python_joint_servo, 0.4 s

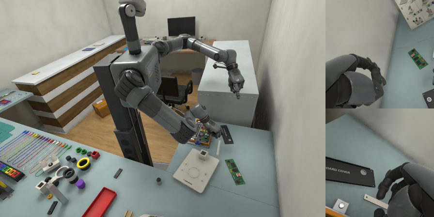R joints 49 20 -98 90 13 -85 124, 459 35 50, 2 0 -100, 93 -36 2, 6, tips 17 30 108, 25 61 109, 6 44 75, -13 40 67. L joints 55 75 -59 115 96 -45 -22, 564 149 314, 8 -4 -100, -39 92 -7, 0, tips 35 -77 94, 30 -110 121, 6 -40 64, -13 -37 59. Torso joints 792. Base. Camera 386 -788 877, -24 78 -58, 97 20 -12
right.servo_j([0.852, 0.344, -1.711, 1.577, 0.223, -1.479, 2.173])
right.gripper.move(0.006)
right.move_thumb(0.017, 0.030, 0.108)
right.move_index(0.025, 0.061, 0.109)
right.move_middle(0.006, 0.044, 0.075)
right.move_ring(-0.013, 0.040, 0.067)
left.servo_j([0.965, 1.307, -1.025, 2.000, 1.682, -0.779, -0.390])
left.gripper.move(0.000)
left.move_thumb(0.035, -0.077, 0.094)
left.move_index(0.030, -0.110, 0.121)
left.move_middle(0.006, -0.040, 0.064)
left.move_ring(-0.013, -0.037, 0.059)
torso.move(0.792)
base.move(0.000, 0.000, 0.000)

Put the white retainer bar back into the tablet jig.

right.servo_j([0.834, 0.472, -1.736, 1.564, 0.181, -1.331, 2.159])
right.gripper.move(0.003)
right.move_thumb(0.017, 0.032, 0.108)
right.move_index(0.025, 0.061, 0.110)
right.move_middle(0.006, 0.044, 0.076)
right.move_ring(-0.013, 0.040, 0.066)
left.servo_j([0.965, 1.308, -1.025, 2.000, 1.683, -0.780, -0.392])
left.move_index(0.029, -0.110, 0.121)
left.move_ring(-0.013, -0.037, 0.060)
